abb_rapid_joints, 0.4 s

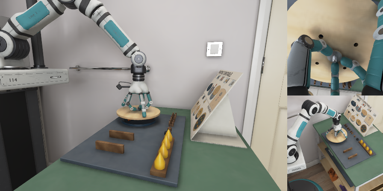R joints -30 46 92 0 42 -30, 562 293 65, 0 0 -100, 50 87 0, 26, tips 0 -22 133, 106 -35 134, 12 16 132, -13 17 133, -106 -34 135. Torso joints 666. Base. Camera 928 -368 288, -45 87 -19, 89 46 0
MoveAbsJ [-30.1,45.6,92.2,0.4,42.1,-30.1], vmax, fine, tool0;
g_MoveTo 25.9;
Set_thumb [0.0,-21.6,132.6];
Set_index [106.3,-34.5,134.5];
Set_middle [11.7,16.2,132.4];
Set_ring [-12.6,17.0,133.1];
Set_little [-105.6,-34.1,134.6];
Set_torso [665.9];
Set_base [0.0,0.0,0.0];

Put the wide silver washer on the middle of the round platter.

g_MoveTo 27.5;
Set_thumb [0.0,-22.6,132.6];
Set_index [105.7,-34.4,134.9];
Set_middle [11.8,17.2,132.6];
Set_ring [-13.1,18.0,133.1];
Set_little [-105.2,-34.1,134.6];
Set_base [0.1,0.0,0.0];
